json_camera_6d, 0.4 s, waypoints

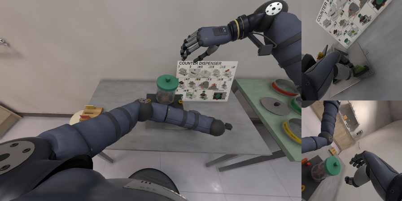R 160 -170 426, -38 31 87, -93 -8 -37, 44, tips 15 17 124, 21 76 126, 3 76 126, -13 77 122, -27 79 110. L 241 133 657, -20 55 81, 0 83 -56, 0, tips 16 -39 125, 17 -53 126, 6 -45 63, -10 -43 56, -22 -42 51. Base. Head 17 50. Camera 657, 0 -64 -77
{"right": {"position": [0.160, -0.170, 0.426], "rotation": [0.046, 0.948, -0.315, -0.925, -0.079, -0.371], "gripper": 0.044, "thumb": [0.015, 0.017, 0.124], "index": [0.021, 0.076, 0.126], "middle": [0.003, 0.076, 0.126], "ring": [-0.013, 0.077, 0.122], "little": [-0.027, 0.079, 0.110]}, "left": {"position": [0.241, 0.133, 0.657], "rotation": [0.979, 0.113, 0.170, 0.002, 0.826, -0.563], "gripper": 0.000, "thumb": [0.016, -0.039, 0.125], "index": [0.017, -0.053, 0.126], "middle": [0.006, -0.045, 0.063], "ring": [-0.010, -0.043, 0.056], "little": [-0.022, -0.042, 0.051]}, "base": [0.000, 0.000, 0.000], "head": [0.295, 0.879]}

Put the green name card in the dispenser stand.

{"right": {"position": [0.160, -0.170, 0.425], "rotation": [0.046, 0.948, -0.315, -0.925, -0.079, -0.371], "gripper": 0.044, "thumb": [0.015, 0.018, 0.124], "index": [0.021, 0.076, 0.126], "middle": [0.003, 0.076, 0.126], "ring": [-0.012, 0.076, 0.122], "little": [-0.027, 0.079, 0.110]}, "left": {"position": [0.240, 0.136, 0.661], "rotation": [0.979, 0.115, 0.168, 0.000, 0.825, -0.565], "gripper": 0.001, "thumb": [0.017, -0.049, 0.121], "index": [0.018, -0.043, 0.122], "middle": [0.006, -0.045, 0.063], "ring": [-0.010, -0.043, 0.056], "little": [-0.022, -0.042, 0.051]}, "base": [0.000, 0.000, 0.000], "head": [0.295, 0.879]}
